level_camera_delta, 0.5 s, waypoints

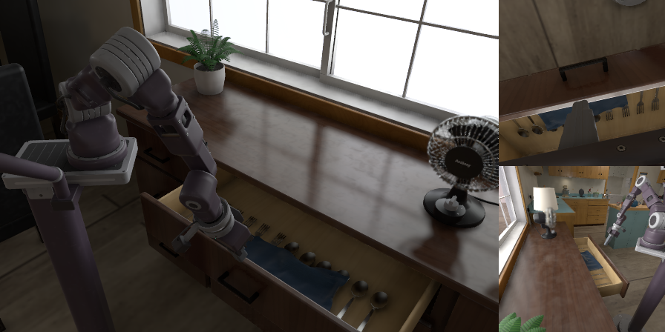R -18 681 646, 27 91 31, -76 0 65, 0. Camera 856, 0 57 82, 100 0 0

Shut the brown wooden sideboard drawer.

R489561487513500490500
